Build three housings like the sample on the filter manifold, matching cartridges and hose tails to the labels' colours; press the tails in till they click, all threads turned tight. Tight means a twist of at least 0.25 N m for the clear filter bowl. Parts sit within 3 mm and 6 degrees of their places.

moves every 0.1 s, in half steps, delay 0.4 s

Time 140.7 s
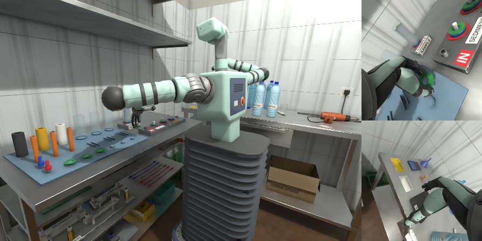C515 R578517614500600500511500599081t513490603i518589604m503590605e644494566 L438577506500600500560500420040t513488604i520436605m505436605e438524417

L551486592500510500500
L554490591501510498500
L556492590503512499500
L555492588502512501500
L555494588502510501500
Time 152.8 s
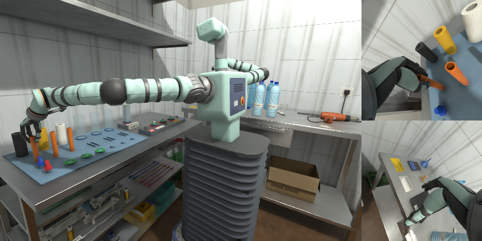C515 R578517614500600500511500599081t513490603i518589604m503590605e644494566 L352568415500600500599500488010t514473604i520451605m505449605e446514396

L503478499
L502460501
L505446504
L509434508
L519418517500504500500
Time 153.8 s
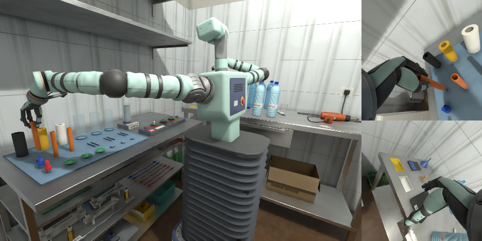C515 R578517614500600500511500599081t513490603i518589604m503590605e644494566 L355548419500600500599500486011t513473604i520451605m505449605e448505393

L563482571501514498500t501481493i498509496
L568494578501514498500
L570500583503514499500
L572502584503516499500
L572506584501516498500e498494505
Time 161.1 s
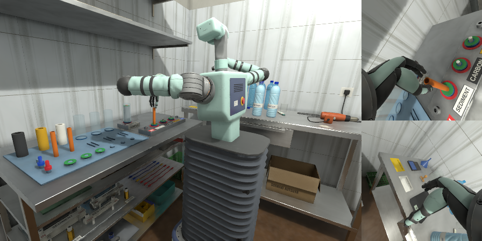C515 R579518615500600500511500599081t513490603i518589604m503590605e644494566 L456550540497600500562502421033t513483605i521438605m505437606e438511454

L432502420500490500500
L432502420498488499500
L432502420498488499500
L432502420500490500500
L432502420500490500500
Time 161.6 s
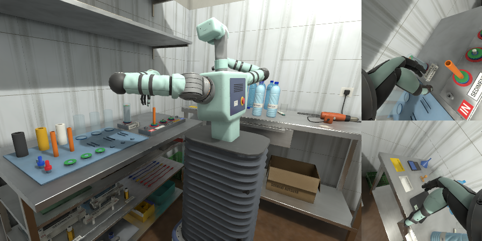C515 R578517614500600500511500599081t513490603i518589604m503590605e644494566 L441547523498600501567502426034t513484605i521438605m505437606e435509434

L432504420500488500500
L432504420500488500500
L432502420500488500500
L433504418498488499500
L432504420500490500500
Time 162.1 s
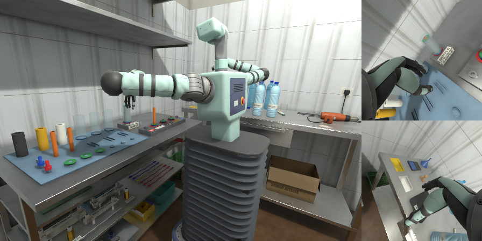C515 R578517614500600500511500599081t513490603i518589604m503590605e644494566 L423549502499600500575501434034t513484605i521438605m505437606e439508411

L432502420499490502500
L432502420499488502500
L432504420500488500500
L432504420500488500500
L434502421500490500500
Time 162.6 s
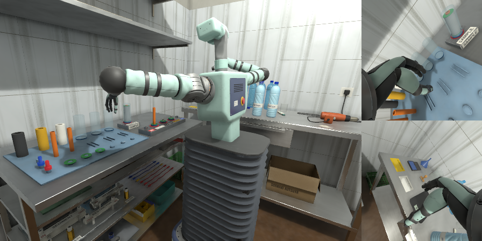C515 R578517614500600500511500599081t513490603i518589604m503590605e644494566 L404550480499600500581501442034t513484605i521438605m505437606e447504395

L434502421500490500500
L434502421498488499500
L432502420497488501500
L432504420499488502500
L433504423500488500500
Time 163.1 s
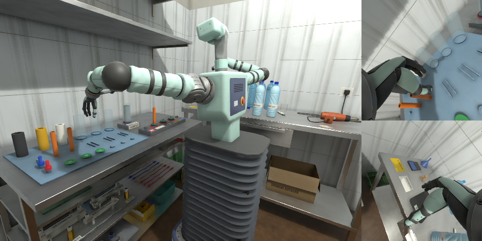C515 R578517614500600500511500599081t513490603i518589604m503590605e644494566 L385552458500600501587500450034t513484605i521438605m505437606e452501389

L440506428500490500500
L447510437499492502500
L463516455499494502500
L482520477
L493512490499498502500
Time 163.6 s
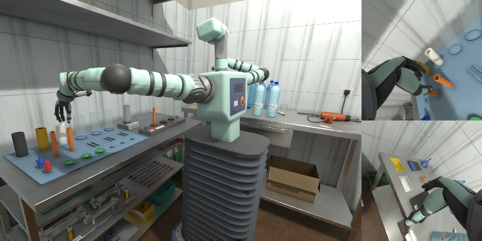C515 R578517614500600500511500599081t513490603i518589604m503590605e644494566 L367554437501600500592500460034t513484605i521438605m505437606e450504389

hold
hold
hold
L503496499
hold
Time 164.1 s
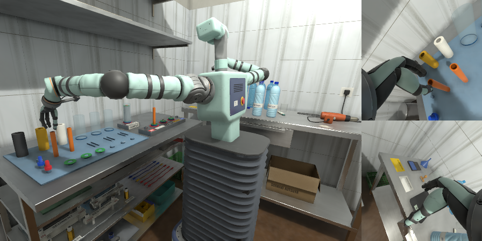C515 R578517614500600500511500599081t513490603i518589604m503590605e644494566 L361558430500600500593500463034t513484605i521438605m505437606e449508391

L504496500
L504496502
L504496502
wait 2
L503512499
L503528499
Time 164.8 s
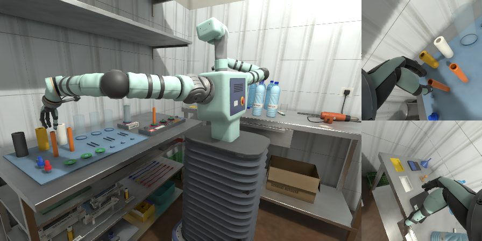C515 R578517614500600500511500599081t513490603i518589604m503590605e644494566 L361558430500600500593500463034t513484605i521438605m505437606e449508391

L501534498
L501534498
L502528501
L502518501
L503508499
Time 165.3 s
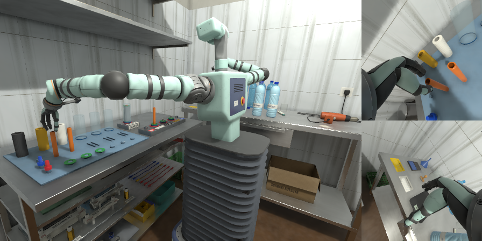C515 R578517614500600500511500599081t513490603i518589604m503590605e644494566 L361562430500600500593500463034t513484605i521438605m505437606e449510391

hold
hold
hold
Lt500494500i499505500m500506499
hold
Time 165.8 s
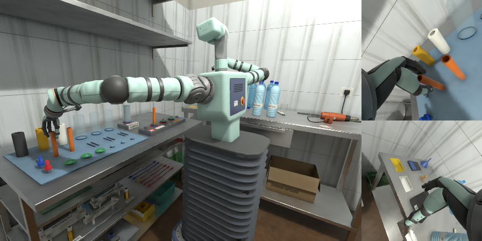C515 R578517614500600500511500599081t513490603i518589604m503590605e644494566 L361568430500600500593500463034t513484605i521438605m505437606e448512391

Lt500494500i500505500m500506500
Lt500495500i500505500m500505500
Lt500496500i500505500m500505500
Lt500496500i500505500m500505500
Lt499495500i500505500m500505500
Lt499499500i500505500m500503500
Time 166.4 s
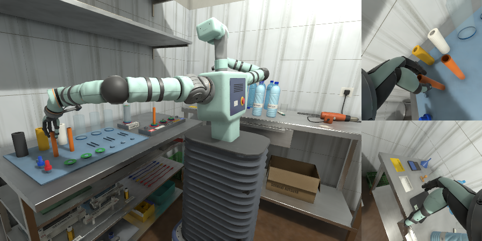C515 R578517614500600500511500599081t513490603i518589604m503590605e644494566 L361568430500600500593500463021t513477605i520444605m505444605e448512391

Lt500496499i500502499m500502499
Lt501488496i499504498m500505497
Lt502481493i499506497m499508496
Lt502485495i499505498m499507497
Li499506498
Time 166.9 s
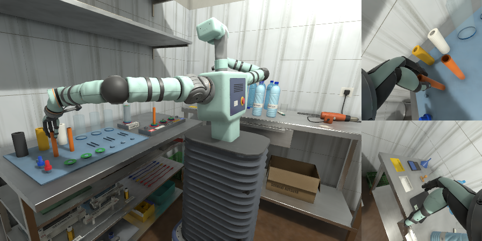C515 R578517614500600500511500599081t513490603i518589604m503590605e644494566 L361568430500600500593500463014t513475605i520450606m505448606e448512391

Lt501488496m500507497
hold
hold
L503478499
L502460501
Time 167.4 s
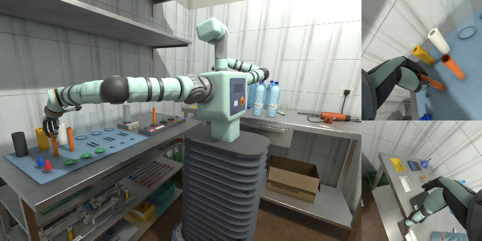C515 R578517614500600500511500599081t513490603i518589604m503590605e644494566 L361568430500600500593500463011t514472604i520449605m505448605e448512391

L505448502e501474498
L510438507e503468497
L515420515500502500500
L522406525500504500500
L529408533499506497500
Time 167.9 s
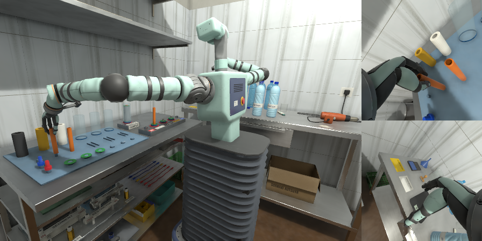C515 R578517614500600500511500599081t513490603i518589604m503590605e644495566 L361562431500600500593500463011t514472604i520449605m505448605e449508391

L533414539501506498500t500487496m500508497
L544436550500508500500t500488496m500507497
L552458560500510500500t500486495i498507498m500508497
L561474570500510500500t500484494i498508497m500509496
L567484577501512498500t501482493i498509497m500510496
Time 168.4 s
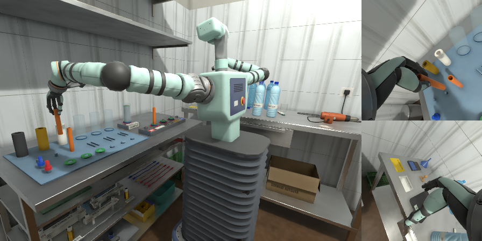C515 R578517614500600500511500599081t513490603i518589604m503590605e644494566 L367539438500600500591500459011t514472604i520449605m505448605e451500390

L569488581501514498500
L569490583503514499500
L569492581503512499500m500510495
L569490581501512498500
L569490581500512500500
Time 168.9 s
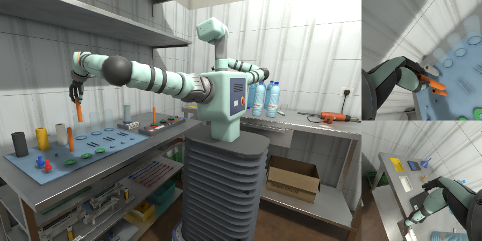C515 R578517614500600500511500599081t513490603i518589604m503590605e644494566 L384532458500600499587500450011t513472604i520450605m505448605e451497390

L569490581500512500500
L569490581501514498500e476500544
L569490581501514498500
L570490579500512500500
L569490581502512501500
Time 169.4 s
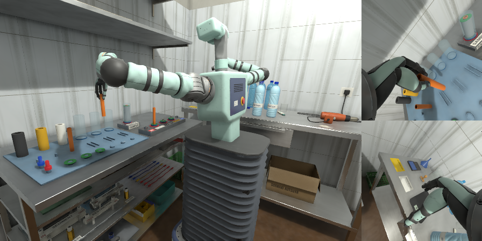C515 R578517614500600500511500599081t513490603i518589604m503590605e644494566 L402530480500600499580500441011t513472604i520450605m506448605e446498398

L568488580503514499500
L568488578501514498500
L568490578500512500500
L569490581500512500500
L569490581501512498500
